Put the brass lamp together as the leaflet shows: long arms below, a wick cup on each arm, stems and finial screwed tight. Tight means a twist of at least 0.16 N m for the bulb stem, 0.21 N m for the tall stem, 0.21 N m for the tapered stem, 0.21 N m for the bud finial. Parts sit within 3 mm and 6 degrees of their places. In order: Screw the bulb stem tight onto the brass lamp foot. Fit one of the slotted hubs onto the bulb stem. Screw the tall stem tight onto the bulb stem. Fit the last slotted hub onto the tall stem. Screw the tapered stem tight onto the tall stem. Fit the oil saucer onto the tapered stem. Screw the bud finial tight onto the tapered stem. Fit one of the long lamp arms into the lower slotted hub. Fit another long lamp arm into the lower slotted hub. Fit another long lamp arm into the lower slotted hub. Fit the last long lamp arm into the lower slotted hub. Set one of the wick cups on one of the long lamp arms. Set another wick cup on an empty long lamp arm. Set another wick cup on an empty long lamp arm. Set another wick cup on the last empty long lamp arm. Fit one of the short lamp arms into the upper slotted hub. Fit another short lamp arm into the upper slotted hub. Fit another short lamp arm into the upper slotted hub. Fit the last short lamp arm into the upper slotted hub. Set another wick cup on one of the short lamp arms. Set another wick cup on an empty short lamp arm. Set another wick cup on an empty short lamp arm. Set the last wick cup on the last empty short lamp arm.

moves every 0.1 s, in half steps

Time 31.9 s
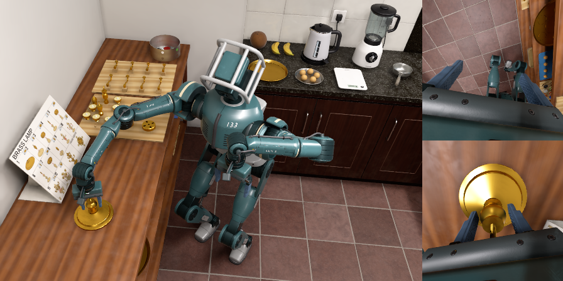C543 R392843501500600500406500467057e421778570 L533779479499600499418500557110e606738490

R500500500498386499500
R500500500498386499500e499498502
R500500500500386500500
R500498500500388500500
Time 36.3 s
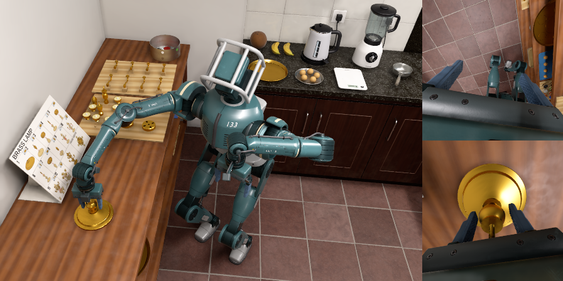C543 R392844501500600500600500497065e423773568 L533779479499600499418500557110e606737490

hold
hold
R500496500
R500476500
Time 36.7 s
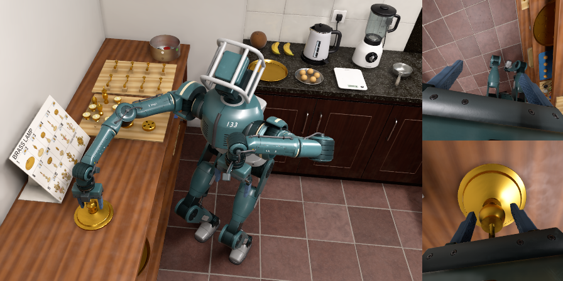C543 R392843501500600500600500497067e423773568 L533779479499600499418500557110e606737490

R498452506500498500500
R490442528494486501500
R483448556490472500500
R477478584490460497500
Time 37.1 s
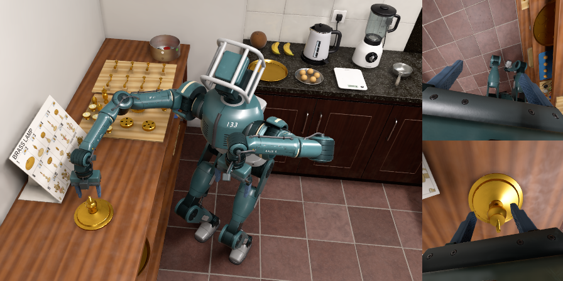C543 R390832509500600495599501511067e418765578 L533779479499600499418500557110e606737490

R473510594493454497500
R478526579498464499500
R486524553502480501500e481520549
R493514525502492501500
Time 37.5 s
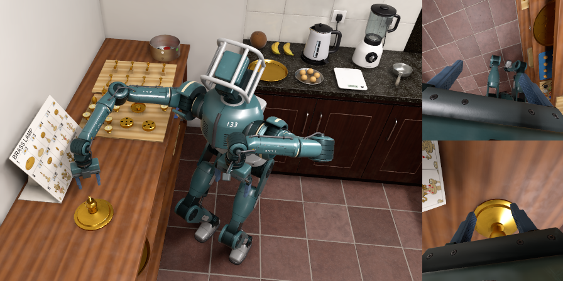C543 R386836524502600494594500533067e412766595 L533779479499600499418500557110e606737490

hold
R500500500
hold
hold
R500492500 L500492500
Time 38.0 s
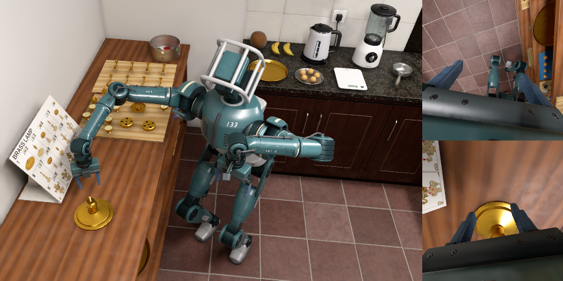C543 R386837525502600494594500533067e411767596 L533779479499600499418500557110e606737490

R500480500e501480498 L500478500e500482500
R500464500e500464497 L500464500e500464500
R500452500e501454498 L500454500e500454500
R500448500e501454498 L500448500e499454502
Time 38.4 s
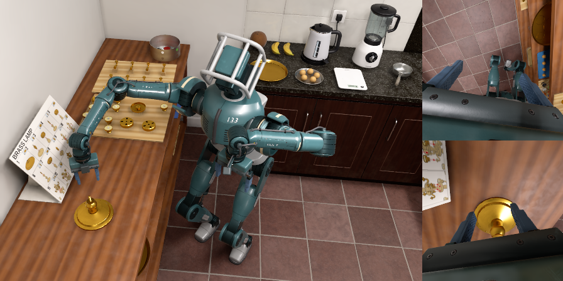C543 R385828525502600494594500533067e412760596 L533770479499600499418500557110e606731490

R500452500e501458498 L500452500e499458502
R500462500e500464497 L500462500e500462500
R500466500e500464497 L500464500e500462500
R500464500e500462497 L500462500e500462500
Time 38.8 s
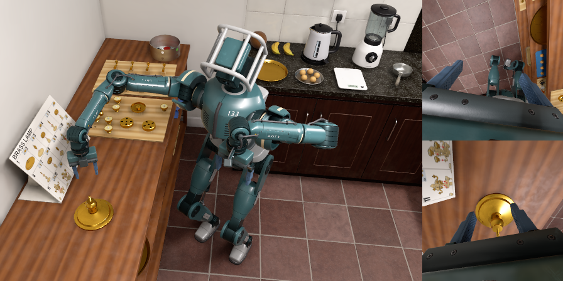C543 R385819525502600494594500533067e412751596 L533761479499600499418500557110e606722491

R500462500e501462498 L500462500e500462500
R500462500e498464499 L500464500e501462498
R500462500e498462499 L500462500e501460498
R500460500e500458497 L500460500e501458498
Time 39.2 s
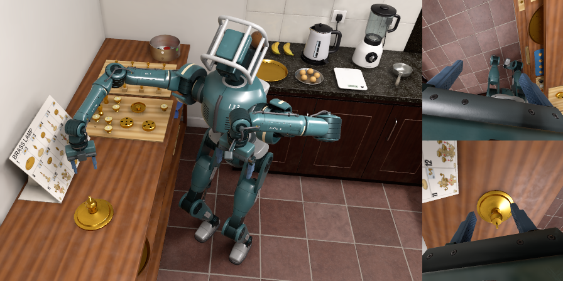C543 R385811525502600494594500533067e412743596 L533753479499600499418500557110e606714490

R500464500e500460497 L500464500e501458498
R500476500e500470497 L500478500e501468498
hold
hold
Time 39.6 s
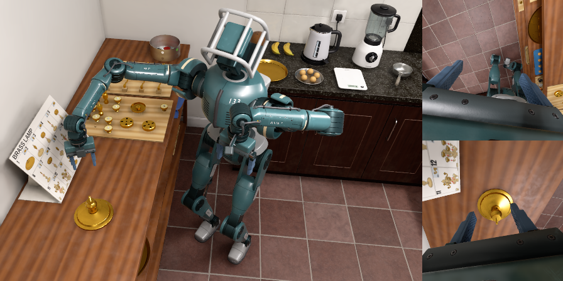C543 R385807525502600494594500533067e411737596 L533749479499600499418500557110e606707490

hold
hold
hold
R504506527498494499500
R509514559497486498500
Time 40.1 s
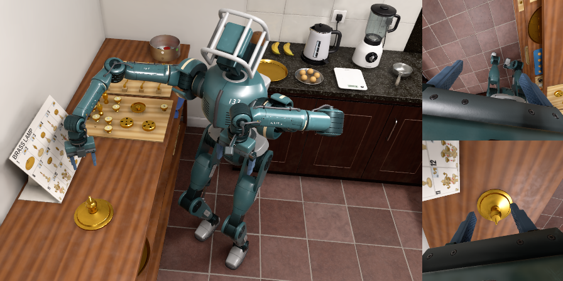C543 R386807526502600494594500535067e411737599 L533749479499600500418500557110e606708490

R512524594495480496500e486520607
R516530618493474497500e492532632
R518532627493470497500e504540639
R522530630494470495525e518542635
